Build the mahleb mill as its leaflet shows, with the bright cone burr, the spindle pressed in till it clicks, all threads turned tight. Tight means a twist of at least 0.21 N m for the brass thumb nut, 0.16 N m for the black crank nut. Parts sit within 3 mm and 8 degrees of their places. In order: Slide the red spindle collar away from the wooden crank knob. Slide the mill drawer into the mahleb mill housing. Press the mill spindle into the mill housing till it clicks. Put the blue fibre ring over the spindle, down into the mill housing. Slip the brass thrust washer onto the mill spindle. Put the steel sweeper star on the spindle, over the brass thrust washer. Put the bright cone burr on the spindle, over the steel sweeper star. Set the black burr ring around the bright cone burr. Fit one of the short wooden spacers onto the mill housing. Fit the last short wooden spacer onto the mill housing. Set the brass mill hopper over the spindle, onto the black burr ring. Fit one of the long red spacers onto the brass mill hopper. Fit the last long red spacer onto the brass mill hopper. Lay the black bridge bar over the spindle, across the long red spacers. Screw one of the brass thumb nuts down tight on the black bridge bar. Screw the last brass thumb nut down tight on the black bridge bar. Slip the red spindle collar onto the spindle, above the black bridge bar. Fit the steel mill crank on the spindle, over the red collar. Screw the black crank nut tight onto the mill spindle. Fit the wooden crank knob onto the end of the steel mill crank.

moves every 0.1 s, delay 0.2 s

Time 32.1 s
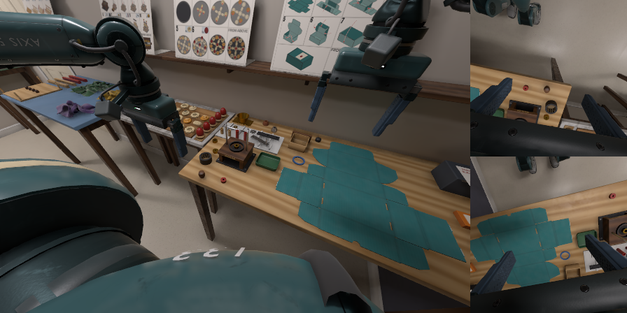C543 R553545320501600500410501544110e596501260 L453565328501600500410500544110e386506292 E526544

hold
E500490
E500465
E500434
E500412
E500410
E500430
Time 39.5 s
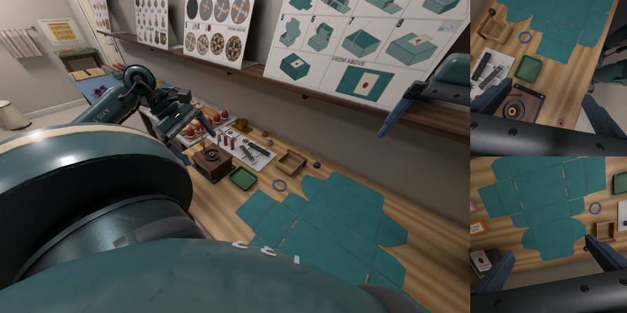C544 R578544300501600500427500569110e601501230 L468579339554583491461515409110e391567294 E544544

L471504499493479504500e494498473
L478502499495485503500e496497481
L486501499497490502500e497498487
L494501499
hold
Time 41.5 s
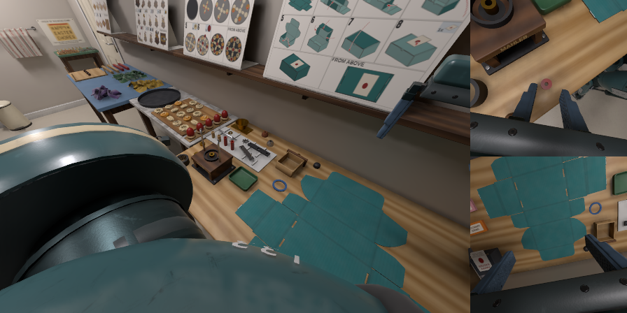C544 R578545300501600500427501569110e601501230 L444617339550587502503500400036e396582268 E544544

L504517501
L506521501
L506522502
L507520501
L508517500
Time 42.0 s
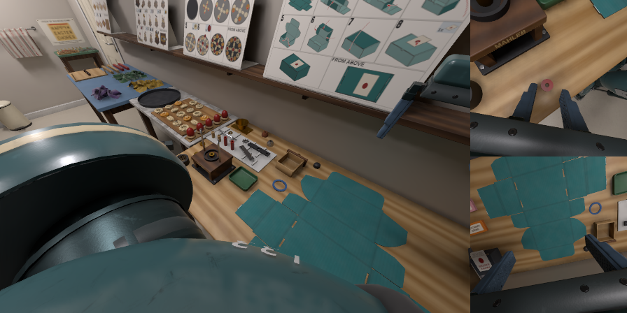C544 R578545300501600500427501569110e601501230 L446624340550587501503500400036e398585268 E544544

L507514500
L506510501
L503505501
L501502500
hold
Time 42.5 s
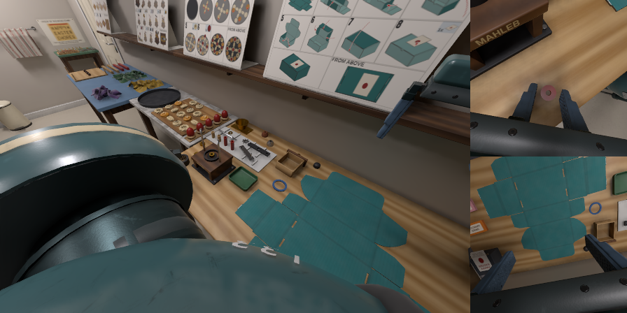C544 R578545300501600500427501569110e601501230 L450632340550587501503500400036e399587268 E544544

hold
L500500500500500501464
L499500500
L499500500500500500500
hold
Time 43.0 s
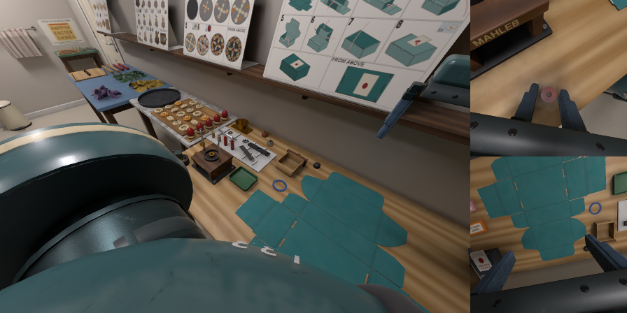C544 R578545300501600500427501569110e601501230 L450632340549587501503500400024e399587268 E544544

hold
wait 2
L503494497
L507490493
L513492486
L519497481
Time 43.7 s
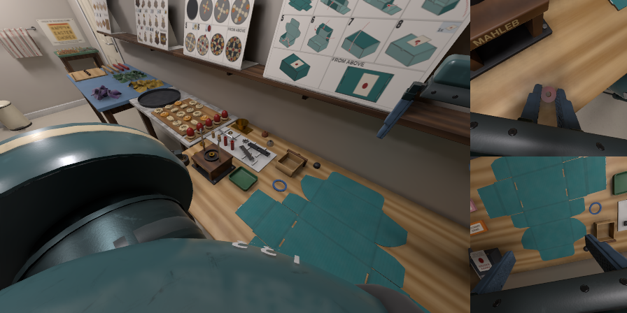C544 R578545300501600500427501569110e601501229 L450631339549587502503500400022e399586267 E544544

L522500479
L521501480
L519502482e506505489
L516504484
L510507491
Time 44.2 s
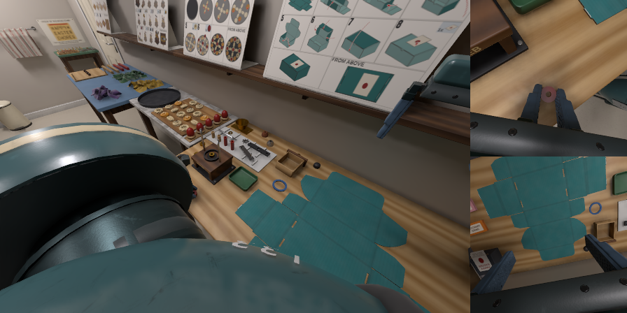C544 R578545300501600500427501569110e601501230 L460630330549587502503500400022e401588261 E544544

L503508497
L500505500
L500502500
hold
hold
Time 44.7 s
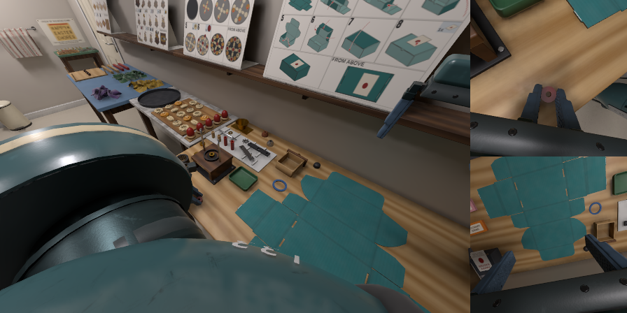C544 R578544300501600500427501569110e601501230 L464632326549587502503500400022e402589259 E544544

L500501500500500501510
L498499500
L493490500
L489479500500500500540
L488472500500500500540
L491469502500498500540
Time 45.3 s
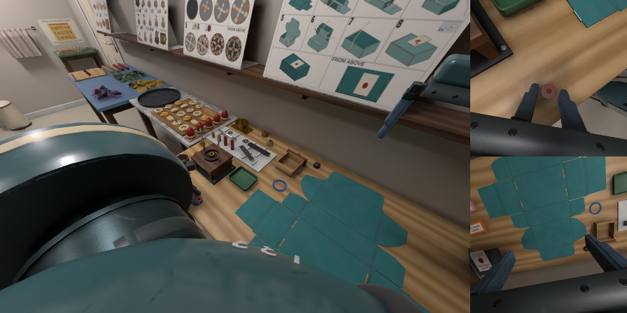C544 R578544300501600500427501569110e601501230 L461628326549587502503500400041e400587259 E544544

L508467507500495501540
L526468512499493503540
L539473516499491503540
L545480517499490503533
L549488516499489503500
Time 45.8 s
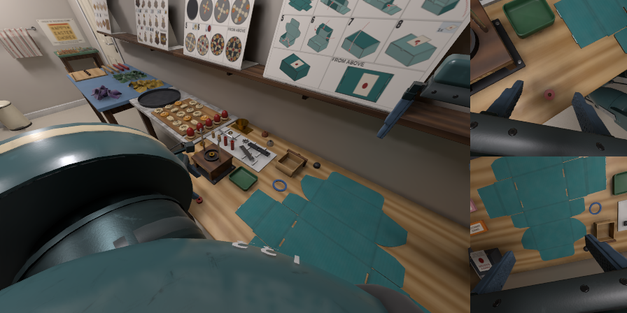C544 R578544300501600500427501569110e601501230 L469611331546589506513500401086e398586273 E544544

L551495515499489503500e519502568
L552499515499490502500e527500566
L551500516499490502500e534498562
L549501516499490503500e541500554
L548501515499490502500e549507543
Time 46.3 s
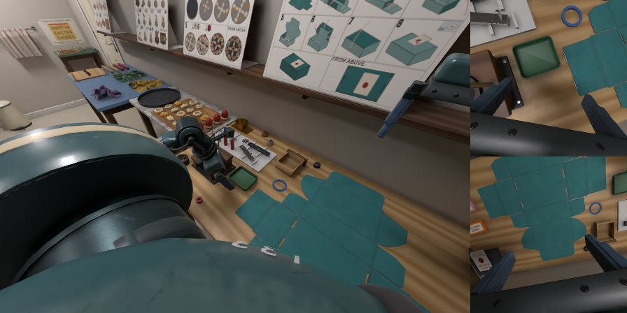C544 R578544300501600500427501569110e601501230 L496608340538592512531500405110e410585309 E544544

L549501515498490502500e556514533
L551501515498490502500
L553501515499490502500e561506525
L554501515499490502500e558497524
L552505519499490502500e553492520
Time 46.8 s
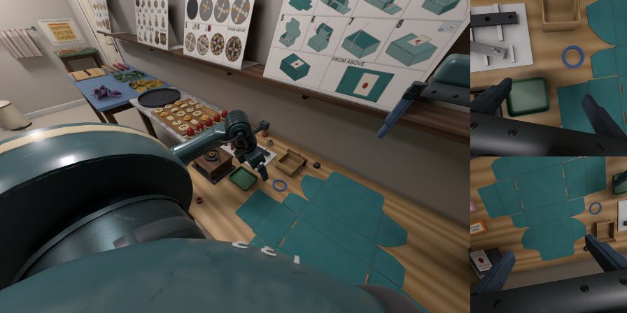C544 R578544300501600500427501569110e601501230 L523609348530594517549500413110e439590328 E544544

L549510522498489502500e552494511
L544516525498490502500
L539521527498491502500
L530521523499492501500
L522516517499494501500
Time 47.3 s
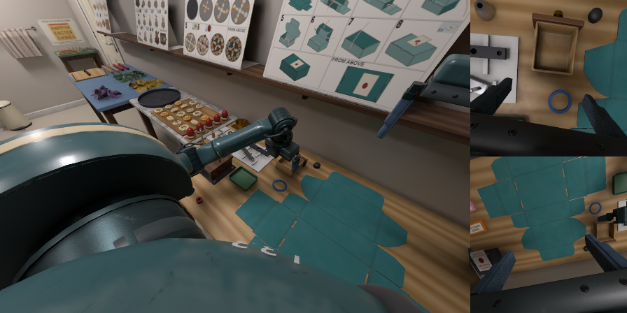C544 R578544300501600500427501569110e601501230 L547615360521596519564501423110e466587334 E544544

L512509509
L505504503
hold
hold
L507504506500499499500
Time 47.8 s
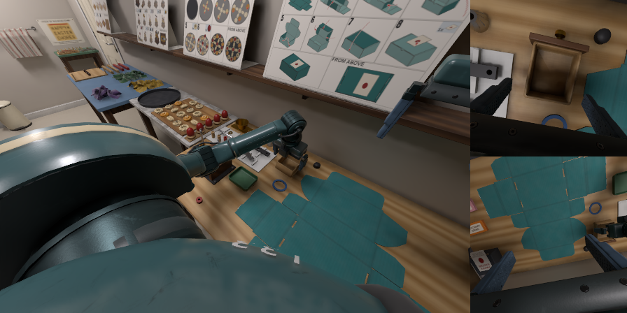C544 R578544300501600500427501569110e601501230 L553620365519596519568501427110e473586333 E544544

L514509512
L518512516500499499500
L518512517500498499500
L517511516
L516511514
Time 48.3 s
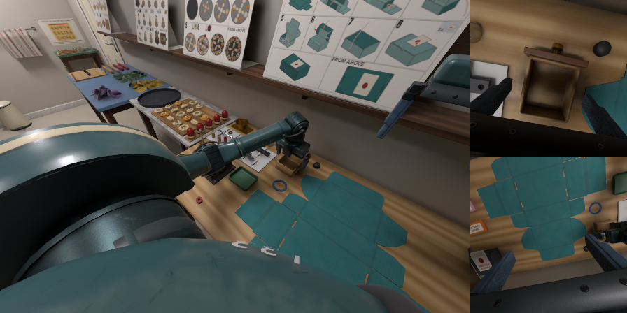C544 R578544300501600500427501569110e601501230 L559624371520596519570500428110e480584333 E544544

L514510513
L513509513
L511509511
L509507508
L504503505
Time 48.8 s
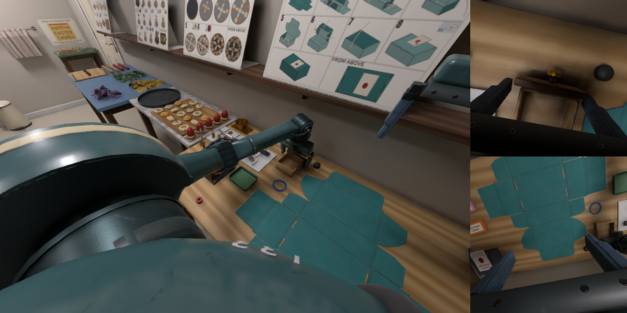C544 R578544300501600500427501569110e601501230 L567630378520596519570500429110e490580332 E544544

L501501501
hold
L500500500
L500500500500500500460
L500500500500500500460
L500500499500500499460
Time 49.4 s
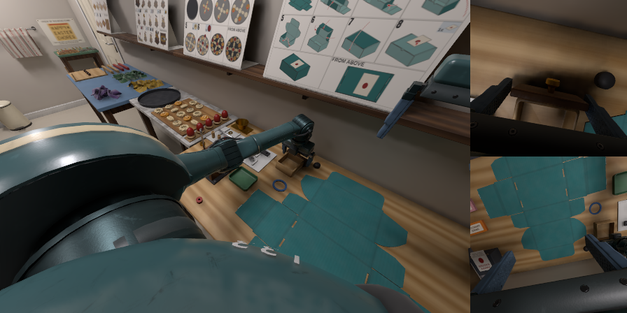C544 R578544300501600500427501569110e601501230 L568631379520596519570500429109e491579332 E544544

L500500499500500499490
L500501500500500500490
L500501500500500500490
hold
hold
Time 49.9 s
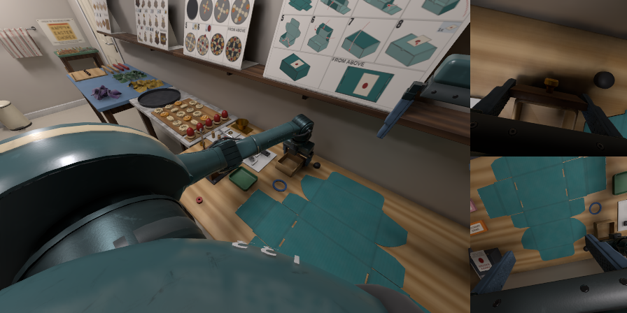C544 R578544300501600500427501569110e601501230 L568631379520596519570500429099e491579332 E544544

hold
L495492495500501500500
L488485489500503500500
L478482480500506500500e469515503
L469483472500509500500e461517502
L467487469500514501500e458514502
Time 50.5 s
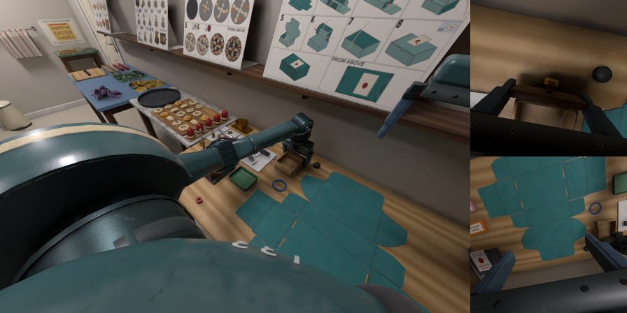C544 R578544300501600500427501569110e601501229 L564626376521596519568500426099e483583333 E544544

L469490470500517501500e461508502
L473494473500519501500e466505501
L477496477500519501500
L480498479499519501500
L481498479499520500500
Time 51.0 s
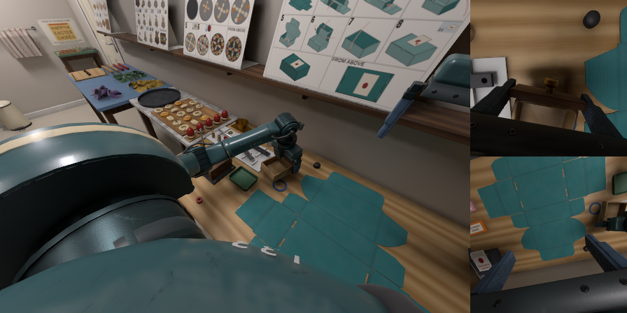C544 R578545300501600500427501569110e601501230 L549621361525596513545501411099e463587334 E544544

L481498479500520500500
L481498479500519501500
L480498480500519501500
L480499480500519500500
L480499480500519500500
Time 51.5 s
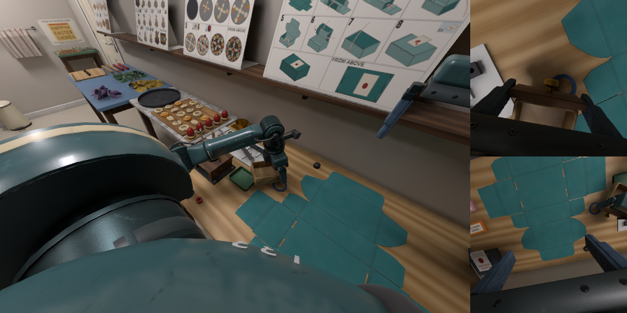C544 R578545300501600500427501569110e601501230 L539620350528596503511500401099e450586334 E544544

L479499481500519501500
L479499481499519501500e480495499
L479499481499519500500e480495498
L479500482500519500500
L479500483500519501500
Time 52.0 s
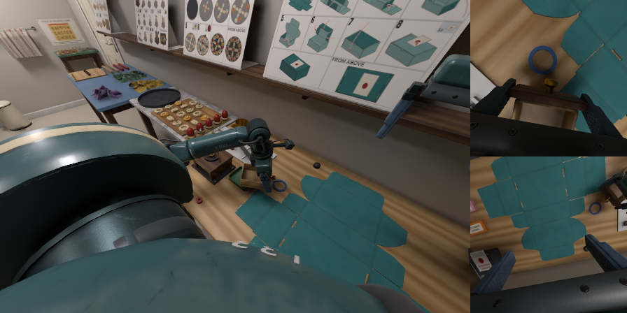C544 R578544300501600500427501569110e601501230 L528619339528596493475500403099e438583334 E544544

L479500483500519501500
L478500483500519501500
L478500483500519500500
L478500484500519500500
L477500485500519500500
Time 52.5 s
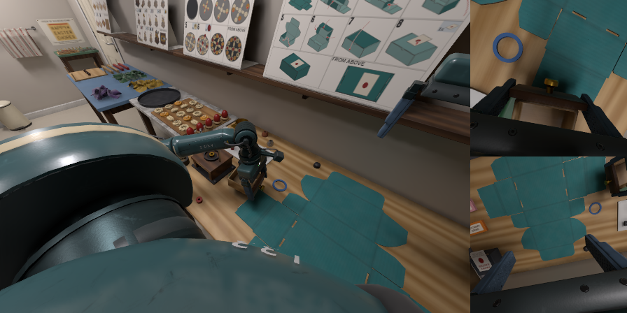C544 R578544300501600500427501569110e601501230 L516619330523596485443501418099e428577333 E544544

L476500486500519501500
L476500486500519501500
L475501487500519500500
L474500488500519500500
L473500489500519501500
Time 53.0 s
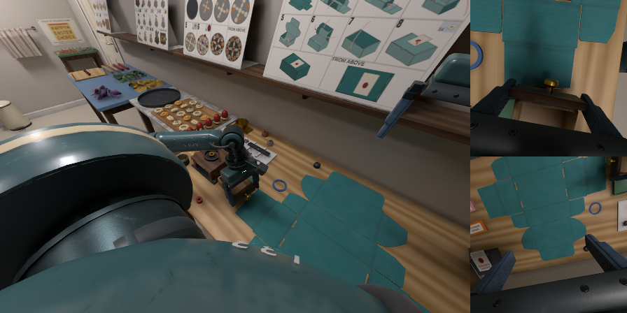C544 R578544300501600500427501569110e601501230 L504619322517596478418501443099e418568332 E544544

L472500491500519501500
L472501492500519500500
L471501493500519500500
L471500493500519501500
L470500494500519501500
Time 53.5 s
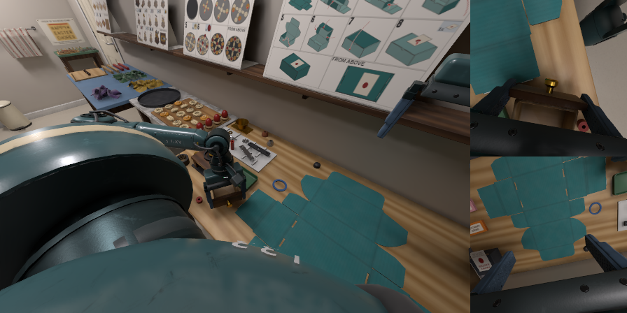C544 R578544300501600500427501569110e601501230 L489619317508596474403501476099e409552331 E544544

L470500495500518500500
L470501497500518500500
L471500499500519500500
L471501502500519500500
L471501505500519501500
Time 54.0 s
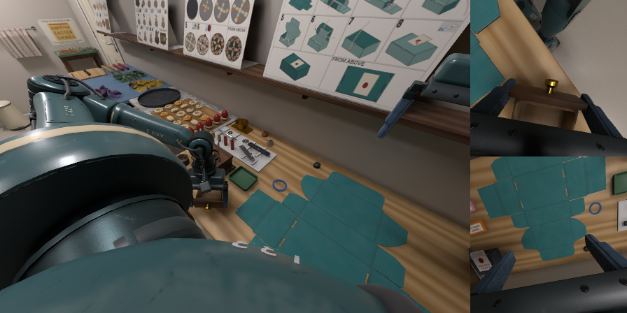C544 R578544300501600500427501569110e601501230 L473620315498596473401501510099e407531329 E544544

L472501509500519501500
L473501512500519501500
L473501515500519500500
L473502517500519500500
L473502519501518500500
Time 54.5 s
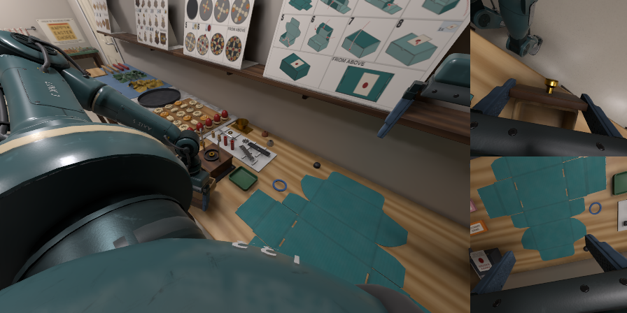C544 R578544300501600500427501569110e601501230 L458620319488596475411500545099e408517326 E544544

L474504520501516500500
L476507524500511500500
L479510526500506501500
L485513522500503501500
L493514515
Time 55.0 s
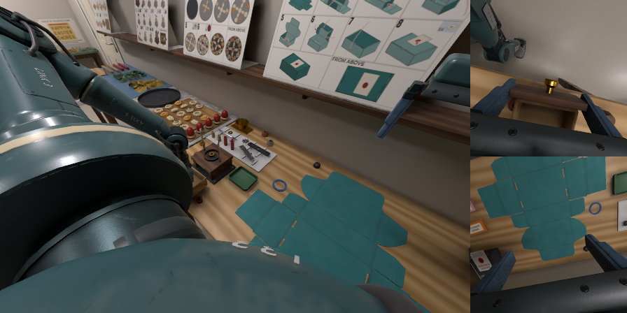C544 R578544300501600500427501569110e601501230 L444623330482596479426500567099e409512325 E544544

L498509507
hold
hold
hold
L505499506501500499500
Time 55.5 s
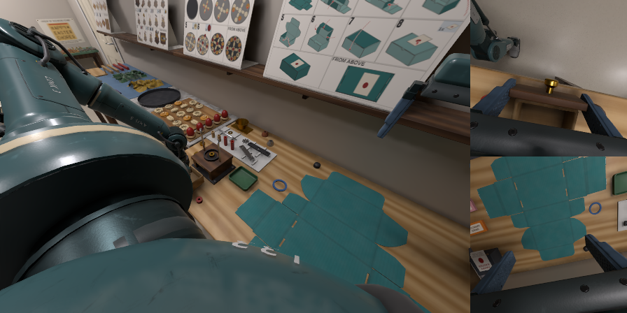C544 R578544300501600500427501569110e601501230 L441628336481596480427500568099e408516326 E544544

L509499511
L509499510
L507500508
L506500506
L506500506
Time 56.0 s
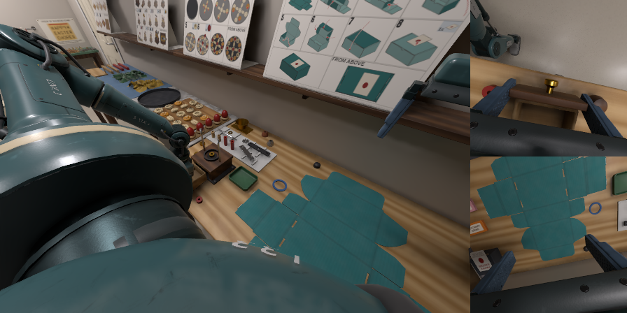C544 R578544300501600500427501569110e601501229 L444627339481596480427500568099e408520327 E544544

hold
hold
L500499500
hold
L501500501
L506500506
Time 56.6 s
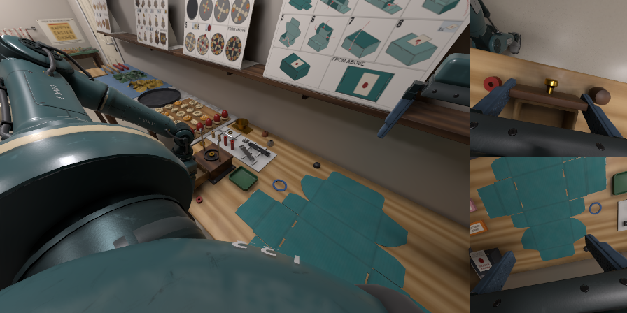C544 R578544300501600500427501569110e601501230 L446627341481596480427500568099e407522328 E544544

L511500512
L515500516
L516500517
L516500517
L514501515501501500500
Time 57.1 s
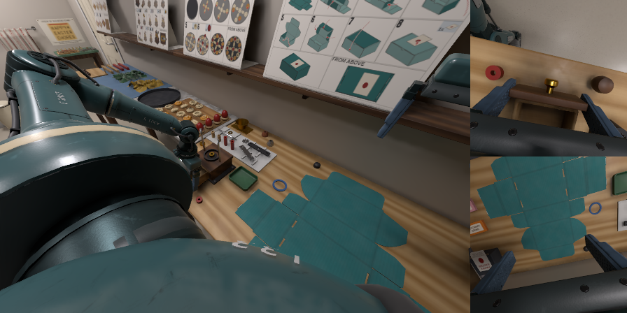C544 R578544300501600500427501569110e601501230 L450627346481596480427500568099e407531329 E544544

L510502512
L507502508500500500511
L505501504
L502501501500500500500
L500500500
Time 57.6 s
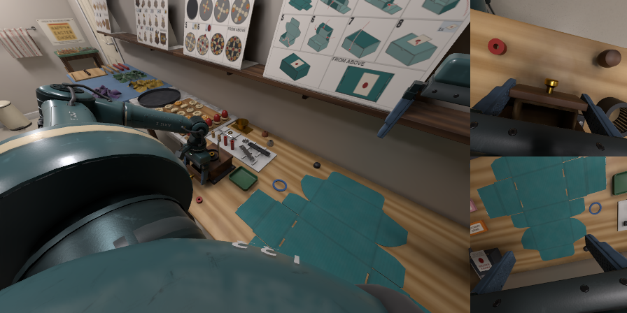C544 R578544300501600500427501569110e601501230 L456628352481596480427500568108e407543330 E544544

hold
L498501498503500497500
L496501495505500494500
L493501492508500492500
L493501491509500491500e505447496
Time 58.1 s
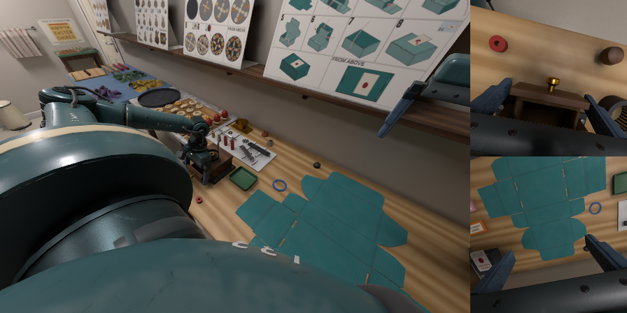C544 R578544300501600500427501569110e601501229 L456628352484597483427500568110e407536330 E544544

L494500493508500492500
L496499495506499494500
L498499498
L499500499
hold
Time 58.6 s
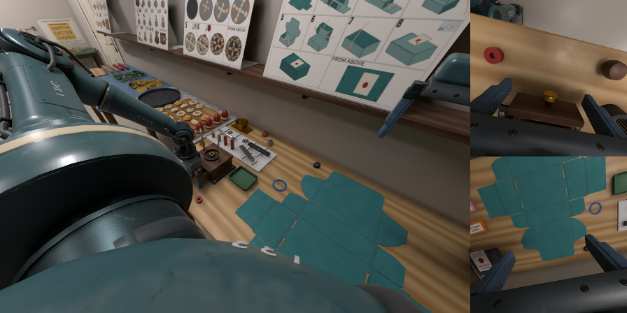C544 R578544300501600500427501569110e601501230 L453628349496600497427500568110e409518328 E544544

L500500500500501499470
L500500500
L500500500500500500500
hold
hold
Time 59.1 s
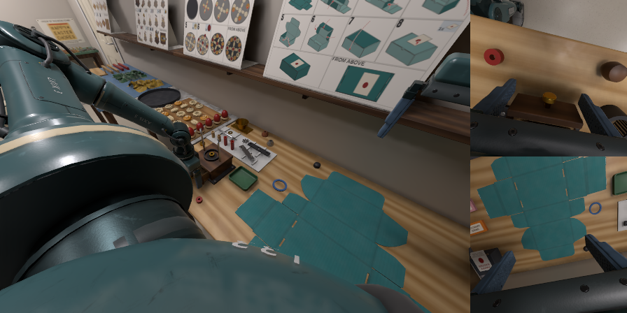C544 R578544300501600500427501569110e601501230 L453628349497600497427500569089e409517328 E544544

hold
hold
L504500504
L508500508
L509500510
L509500510
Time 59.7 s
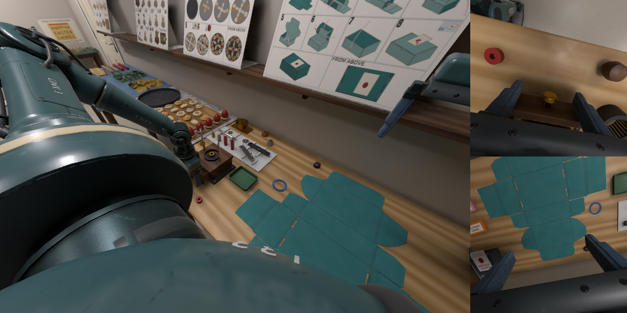C544 R578544300501600500427501569110e601501230 L454628350497600497427500569080e408520328 E544544

L508500509
L507500508
L505500506
L504500505
hold
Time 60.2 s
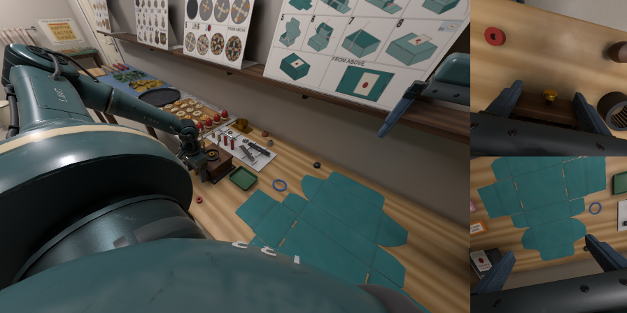C544 R578544300501600500427501569110e601501230 L458628354497600497427500568080e408526329 E544544

L502500501
hold
hold
L495495494
L488489488
L488475488
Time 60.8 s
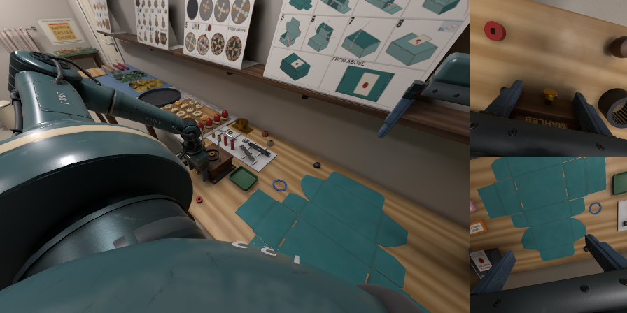C544 R578544300501600500427501569110e601501230 L459628355497600497427500568080e408525329 E544544

L493466493
L497475497e496483488
Le488507492
Le487518495
Le488517495
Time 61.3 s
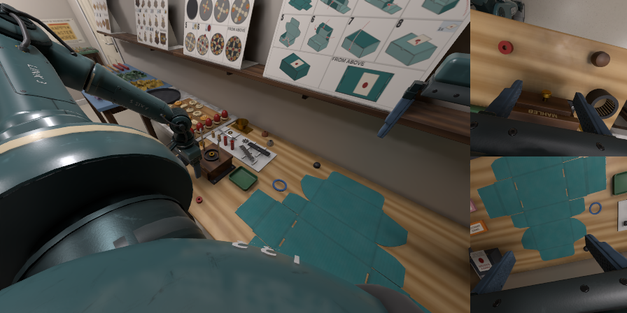C544 R578544300501600500427500569110e600501230 L454617351497600497427500569080e406513323 E544544

Le489516495
Le491515496
Le492514496
Le493513496
Le493512496
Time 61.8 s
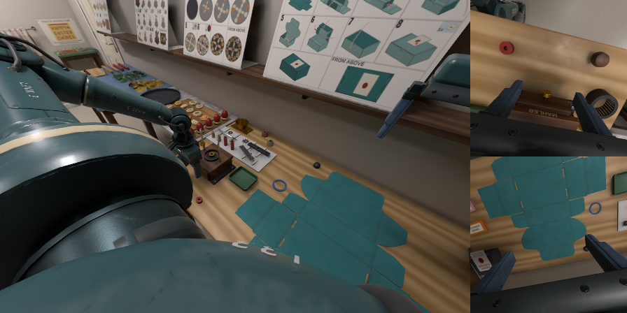C544 R578544300501600500427501569110e601501230 L455617351497600497427500569080e401521321 E544544

Le495512497
Le495511497
Le496511497
L501492502500498500460
L503473506501494499460
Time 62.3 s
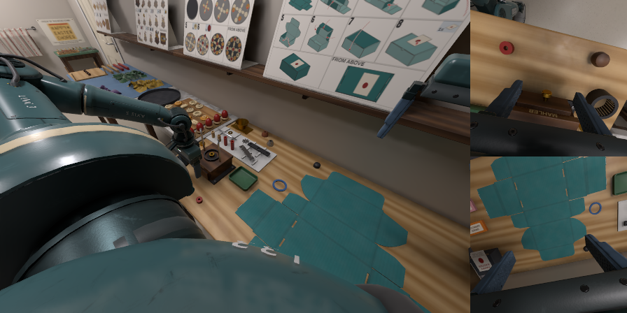C544 R578544300501600500427501569110e601501230 L455617351497600497427500569080e398527319 E544544

L505457512503490499460
L508455518504486499460
L510459522504483498466
L511462524504482497500e502509505
L511462524504482498500
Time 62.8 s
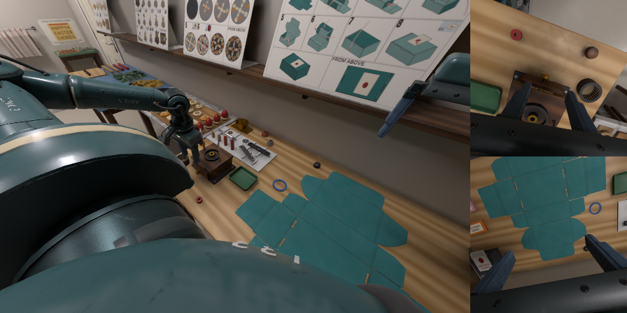C544 R578544300501600500427501569110e601501230 L457599357499600501417499555045e397525317 E544544

L512462524505482498500
L512465525505482498500
L513472527505482498500
L514483530505482498500
L515495534505482499500
